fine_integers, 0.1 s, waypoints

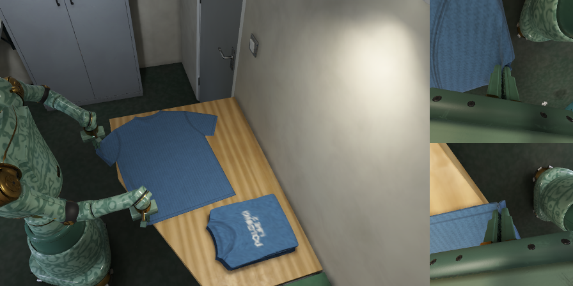R 462 -252 21, 0 0 -100, -100 -6 0, 3. L 302 246 25, -1 1 -100, -100 -8 0, 4. Base. Camera 471 -953 1381, 25 59 -77, 94 -33 5
46166,-25168,2062,-22896,21510,3,335,30157,24565,2478,-23129,21252,119,354,0,0,0

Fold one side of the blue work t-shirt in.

44523,-25505,2114,-23139,21225,76,40,27531,23945,2624,-22992,21508,122,4,-18,45,-2
